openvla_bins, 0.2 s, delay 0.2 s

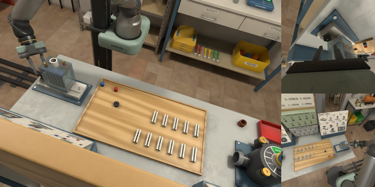R -457 -105 834, 27 92 29, 84 -37 40, 36. Base. Camera 757, 13 -57 -81

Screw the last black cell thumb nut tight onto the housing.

135 130 128 128 128 128 83 121 127 128
